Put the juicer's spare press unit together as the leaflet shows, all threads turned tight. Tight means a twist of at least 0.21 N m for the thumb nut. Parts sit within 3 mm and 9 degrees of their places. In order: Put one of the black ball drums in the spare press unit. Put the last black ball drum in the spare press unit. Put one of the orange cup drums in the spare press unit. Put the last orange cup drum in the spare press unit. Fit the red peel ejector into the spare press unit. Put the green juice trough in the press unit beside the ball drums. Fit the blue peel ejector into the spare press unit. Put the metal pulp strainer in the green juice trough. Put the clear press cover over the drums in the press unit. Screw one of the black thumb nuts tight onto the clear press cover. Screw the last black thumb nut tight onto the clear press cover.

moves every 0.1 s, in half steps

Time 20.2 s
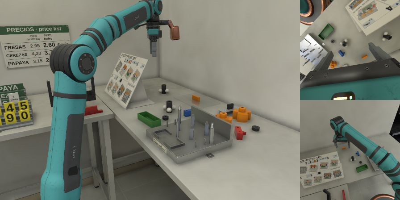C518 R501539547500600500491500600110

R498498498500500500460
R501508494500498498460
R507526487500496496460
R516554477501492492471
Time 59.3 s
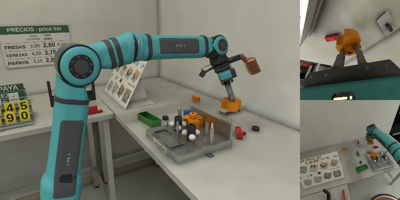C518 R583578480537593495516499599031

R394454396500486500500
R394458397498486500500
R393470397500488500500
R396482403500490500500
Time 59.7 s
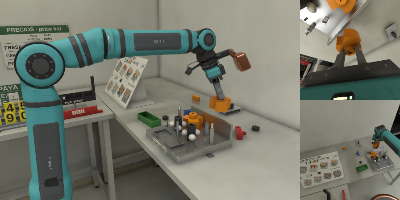C518 R565571463537593497508500600031

R410506416
R431526433
R458540458
R478540480
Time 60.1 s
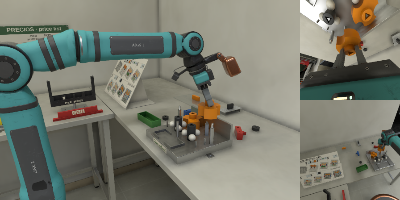C518 R553574451537593499505499600031

R492526495
R496512498
hold
hold
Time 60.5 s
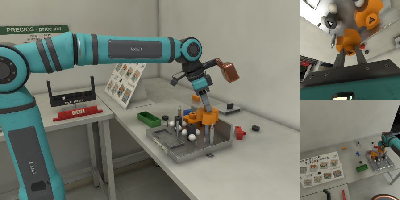C518 R552578450537593498505499600031

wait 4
R498502500
R498510500
R498516500
R500518498
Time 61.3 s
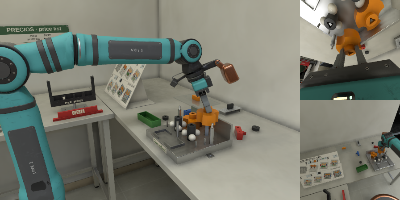C518 R552579450537593498505499600031

R498522498
R498530498
R498538500
R498546500
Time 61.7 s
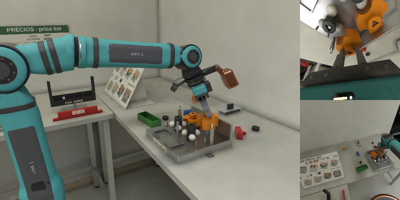C518 R552584450537593498506499600031

R498546500
R498542498
R498530498
R498520498
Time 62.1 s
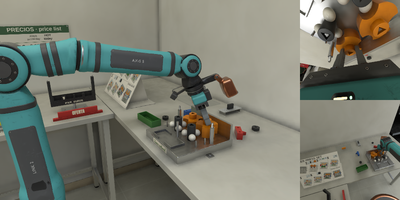C518 R552592450537593498506499600031

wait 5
R498498500
R498500500
hold
R498500500500500500500
hold
hold
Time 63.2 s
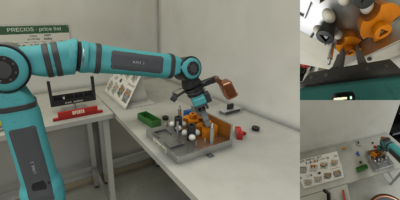C518 R552594450537593498505500600031

R498498500
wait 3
R498498498500500500510
hold
hold
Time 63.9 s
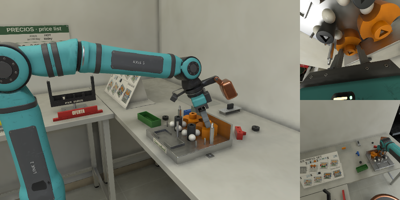C518 R552594450537593498505500600041

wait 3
R500474500
R502452500500498500500
R512434503500492500500
R524436504500482500500
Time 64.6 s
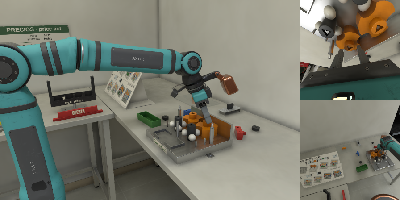C518 R552589450537593498505500600041

R543452507500468500500
R553470510500454500505
R558486512500440500500
R559496512500430500500
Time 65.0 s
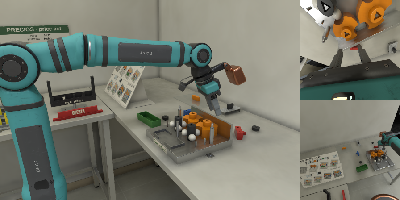C518 R561582452536593507481500598046

R557502511500426500500
R555508511500424500500
R551512512500424500500
R551514511500422500500
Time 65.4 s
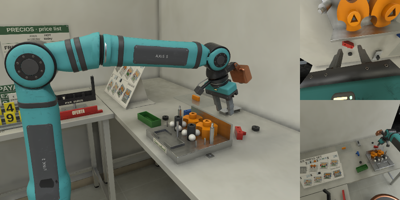C518 R570583454529593521441500580046

R550518512500422500500
R550520512500424500500
R552530515500426500500
R549538517500430500500
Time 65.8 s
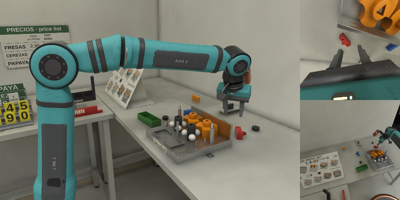C518 R578586456518593531414500551046

R547550522500444500500
R539560524500460500500
R527558523498478501500
R515548519
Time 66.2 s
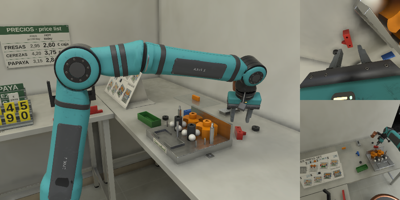C518 R587596460507594534402500520046

R505528511500498500500
hold
hold
hold
